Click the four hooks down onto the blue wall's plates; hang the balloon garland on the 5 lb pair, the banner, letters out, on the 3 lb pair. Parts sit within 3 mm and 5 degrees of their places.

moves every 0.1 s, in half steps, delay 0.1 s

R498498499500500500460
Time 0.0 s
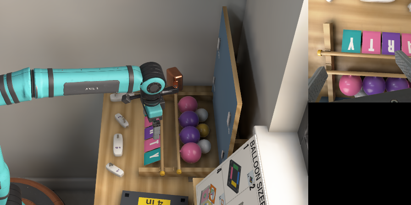C547 R502848544500600500471500596110

R482510491501506503460
R457526475501518507469
R430544460503540512500
R412554452505562518500
R405562448506580520500
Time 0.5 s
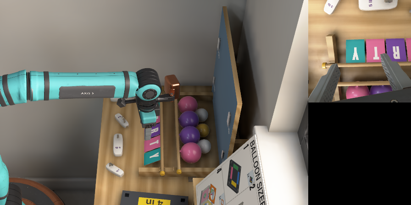C547 R495852540496600501484498599067

R403564447507588523500
R404562450504588524500
R408560452503584526500
R417554456500570522500
R430544462500548518500
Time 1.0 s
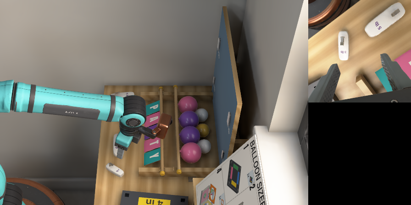C547 R476866530483598512543496590067

R449530473499528511500
R472516484499512506500
hold
hold
hold
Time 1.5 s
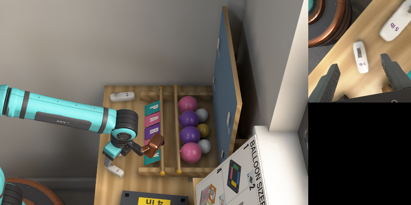C547 R469871525479597515558500581067

hold
hold
R497498501
R496496500
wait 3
R498502499500500500482
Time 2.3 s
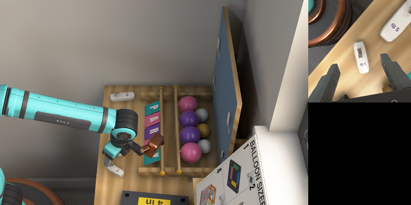C547 R468871525479597515558500581067

R496524498
R495548496
R495566496500502500500
R497568496
R497562496
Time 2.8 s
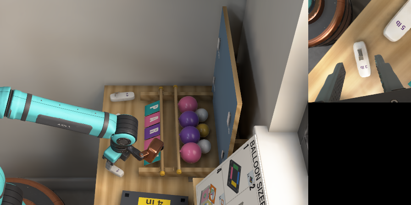C547 R468878525479597515558500581049

R498552499
R498540499
R498528499
R498518499
R498510499500500500460
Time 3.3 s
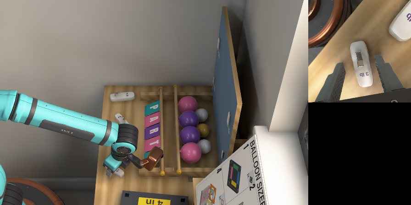C547 R468888524479596515559500581049

R499504502500500500460
R499500502500500500461
hold
R498494499
R498472499
R503444499501500494500
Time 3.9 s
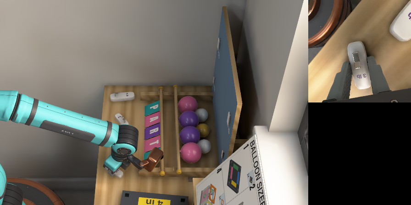C547 R468889525479596515559500581027

R519408498499498473500
R540386495497494450500
R567384490492488428500
R588396487490484413500
R608416483485480406500
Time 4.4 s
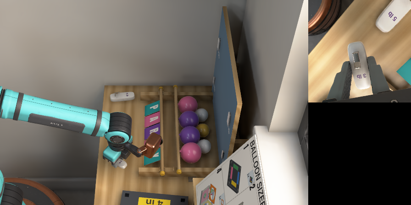C547 R473872524499599514555489583027

R620430480481478405500
R632444479474476406500
R640456476471476408500
R644466476465476410500
R645474474463476414500
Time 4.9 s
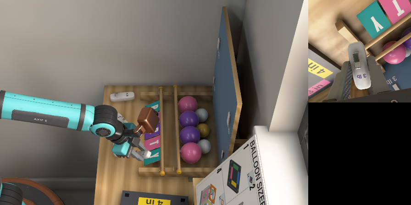C547 R498859520557582506528474592027

R647482475460478417500
R645490474460482421500
R640496476463486434500
R630500478469490448500
R611504482481494466500
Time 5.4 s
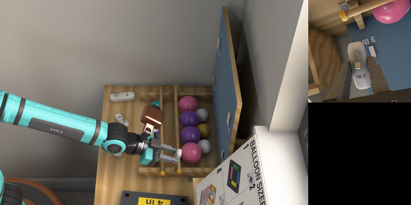C547 R528855515592540501503491600027

R587506484489498481500
R553504490
R525502494497500496500
hold
hold
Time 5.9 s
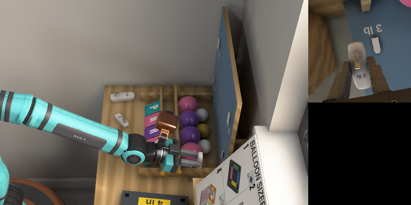C547 R545856512596526500500500600027

hold
hold
R517478519
R540456537
R566442552498500499500
R578440555
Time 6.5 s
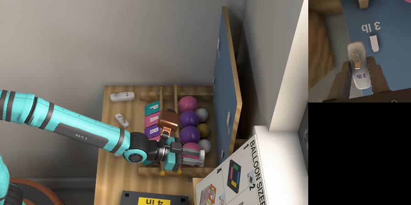C547 R547854514597526500500500600027

R578456541
R571474527
R554488512
R539496506
hold
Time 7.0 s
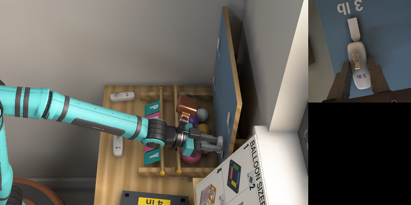C547 R562847522597526500500501600027

hold
hold
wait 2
R497500501
R497506501
R497512501
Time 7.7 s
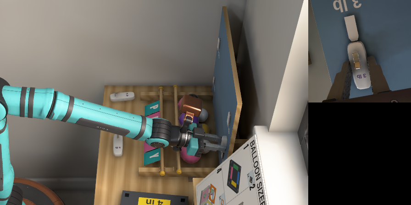C547 R565846522597526500500501600027

R498516499
R498514499
R498510499
hold
hold
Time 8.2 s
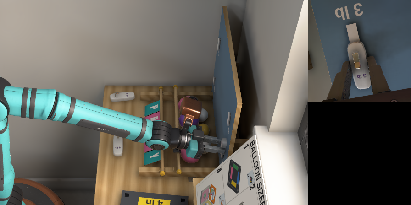C547 R565850522597526500500501600027

hold
hold
R497516501
R497536501
R497546501
R497542501
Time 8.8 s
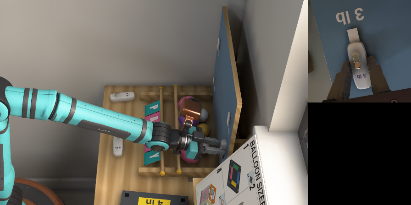C547 R565852522597526500500501600027

R498534499
R498528499
R498522499
R498520499
R498506499
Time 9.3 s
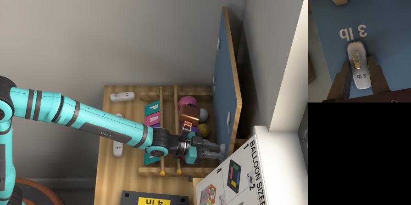C547 R565858522597523500500501600027

R498492499
R498490499
hold
hold
hold
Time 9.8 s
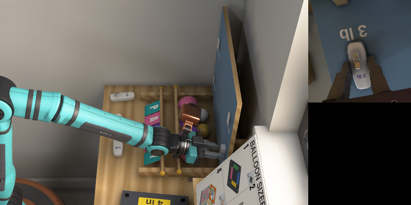C547 R565858522597526500500501600027

R498494499500500500525
R496496500
R478494500
R454488503500500500525
R417478507505500503500
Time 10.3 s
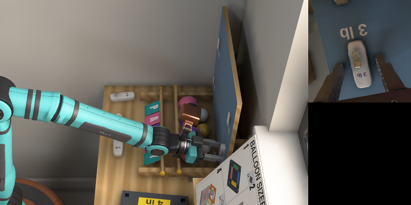C547 R564857522597526500500501600052

R388472513513500506500
R369476524532502515500
R368484530548506525500
R393492529551506529500
R424498526543506525500
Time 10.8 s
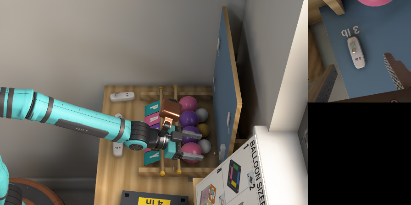C547 R543853525595532503502487599077

R447500519536506522500
R457502515532506522500
R456500514534508523500
R440502523543512531500
R424504530554518541500
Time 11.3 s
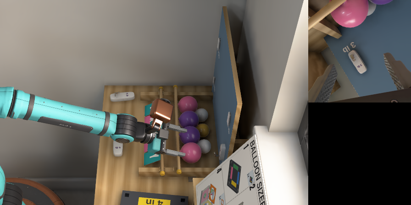C547 R531853529588546509510461591077

R409504538563524550500
R403504540565528555500
R402506544563530559500
R402506544559532562500
R400506543555534566500
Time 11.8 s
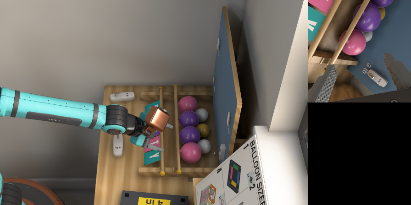C547 R514855536572566520541436565077

R400506543551534569500
R400506543546536571500
R399508545543536573500
R394512545535536576500
R391520543528534580500
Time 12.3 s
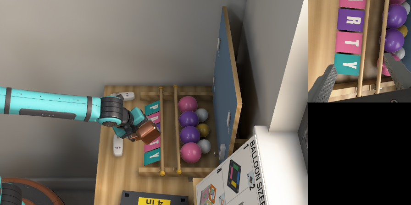C547 R494857545543584533581448527077

R392534541519528576500
R400546539512522568500
R422556529505512551500
R448556520501506536500
R473540509
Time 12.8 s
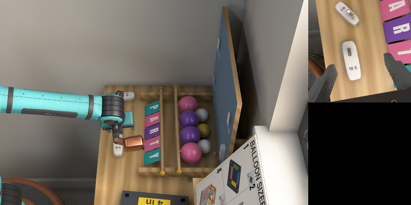C547 R473864553507591541600491503077

R489522504500500509500
hold
hold
hold
R500524500500500500482
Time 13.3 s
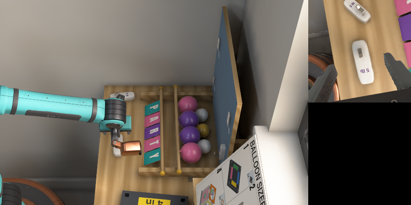C547 R470869555499591541600500502077

R500550500
R500570500500498500500
R501572498
R499566497
R498554499
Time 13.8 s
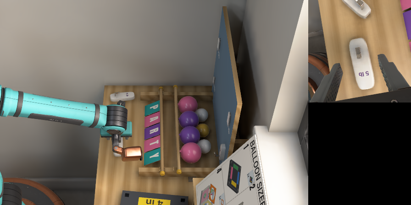C547 R471879555499591541600500503059

R498540499
R498528499
R498518499
R498512499500500500460
R498504499500500500460
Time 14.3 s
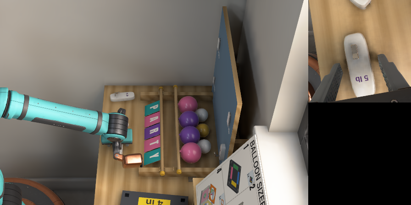C547 R471888554499591541600500503059

R498502499500500500460
R498500499500500500490
R497496501500500500490
R500476500500500500490
R503448499499500497500
R522408495497496483500
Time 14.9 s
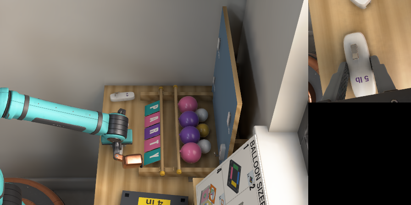C547 R471887555498591541600500503037

R545380490494490466500
R568368484485478448500
R583374480475466437500
R588386478466458431500
R590396479460452430500
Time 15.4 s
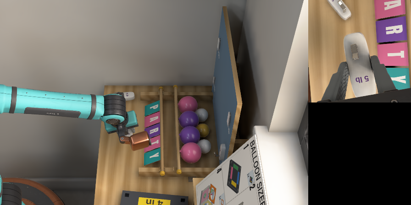C547 R482864552520592533595474518037

R591402477455452432500
R592406475450452434500
R593406476446452437500
R595406477443452438500
R598406476442452441500
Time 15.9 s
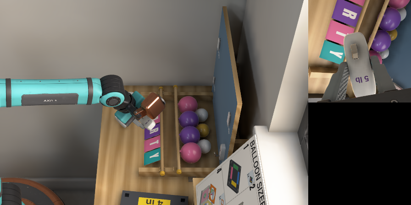C547 R501845547552584516563450559037

R600406477438452444500
R600406477435454445500
R600404477432456448500
R602400476431458449500
R607398476434462453500
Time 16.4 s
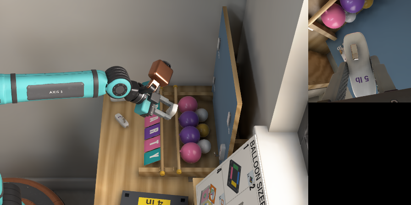C547 R521826542577563504521469593037

R604400477444472460500
R596406479458480467500
R579422482474490476500
R561440485486496482500
R537462491
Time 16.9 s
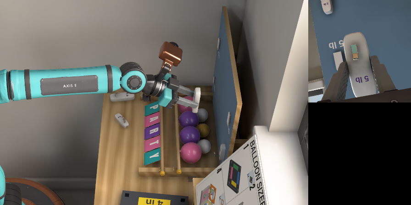C547 R541808538590544500500498600037

hold
R504492497499500497500
hold
hold
hold
R514480480
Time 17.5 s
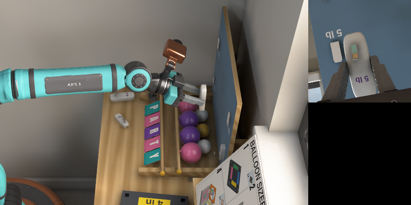C547 R544804537591541500500500600037

R531462457
R553442435
R565436425
R572444432
R573462449
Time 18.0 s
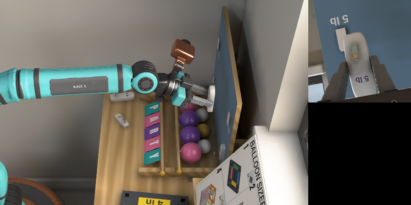C547 R551797529591541500500500600037

R562482472
R546496487
R529506496
R513510500
R504518500
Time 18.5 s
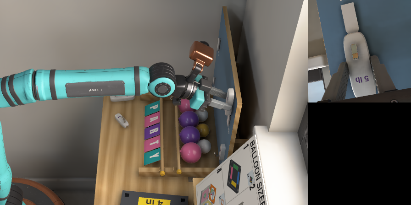C547 R564794522591541500500500600037

R500520500
R500516500
hold
hold
hold
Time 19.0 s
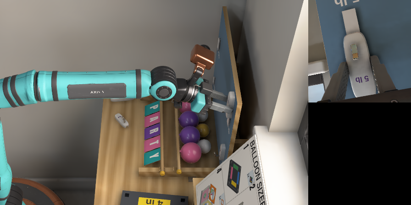C547 R564797522591541500500500600037

hold
R499518502
R497536501
R497554501
R498556499
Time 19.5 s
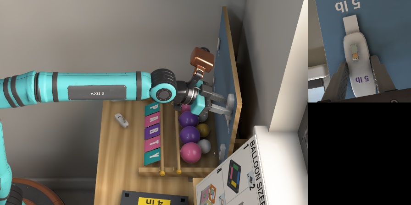C547 R564801522591541500500500600037

R498550499
R498540499
R497532501
R499526502
R499524502
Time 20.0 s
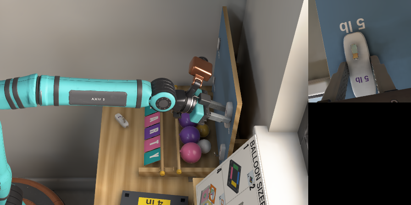C547 R564809522592539500500500600037

R500520500
R500506500
R500494500
R500490500
hold
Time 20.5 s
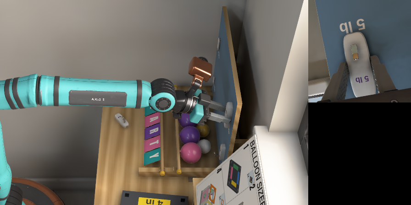C547 R564809522592540500500500600037

hold
hold
R500494500500500500524
R496496500
R478492500
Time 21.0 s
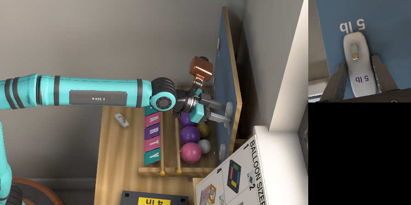C547 R564809522591541500500500600051

R453488502500500500507
R413484510497498501500
R383490522492494503500
R366514545480484510500
R363540565464474520500
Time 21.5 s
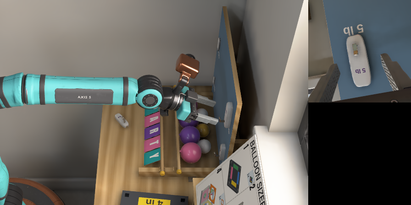C547 R551807524591541500499502600068

R374564578449466529500
R389576580439458535500
R402580580434454537500
R410580577433450539500
R414578574433446539500
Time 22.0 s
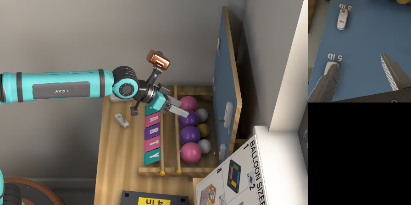C547 R527820539581559503470536589068

R415576572433444539500
R415574570435442540500
R418572570436442541500
R419572568438440541500
R419572568441440540500
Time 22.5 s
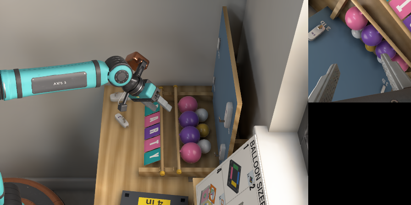C547 R510836553562578498431556546068

R420570566443438541500
R421568564443438541500
R422568562444436544500
R421568564445436545500
R417570567447436546500
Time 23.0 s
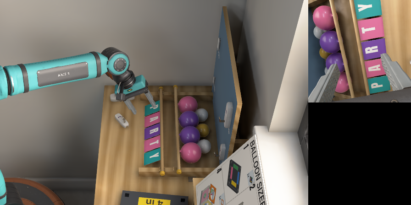C547 R495850566542590485409541489068

R413574571451438543500
R415572572458446537500
R421566569467456531500
R435556558477468525500
R448544544485478517500
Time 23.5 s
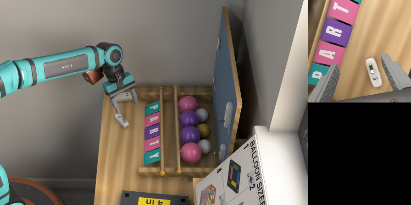C547 R478865580527591470416507447068

R467528528
hold
R493504506499498502500
hold
hold
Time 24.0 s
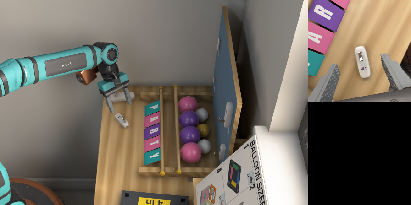C547 R473870585524591467420500440068

hold
R499498497
hold
R500498496
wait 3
R499524497500500500482
R497548496
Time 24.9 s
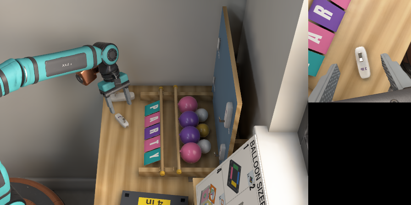C547 R473870585524591467420500440068

R497568496
R497570496
R497562496
R497552496
R496540498
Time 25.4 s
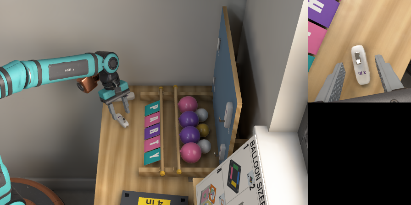C547 R473882584524591467420500440050

R498528499
R498516499
R499510497502500501460
R499504497502500501460
R499500497500500500460
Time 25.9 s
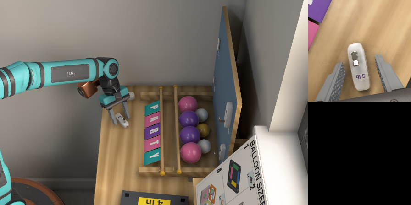C547 R473888584524591467420500440048

R498498499500500500473
R498494499
R500472500
R501444498502502496500
R508406502511510481500
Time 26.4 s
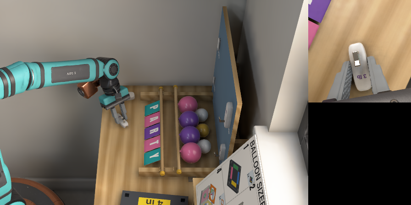C547 R473887584524591467420500440027

R518380504522522464500
R530372507531536448500
R538382509538548438500
R546398511544554437500
R551414513548558436500
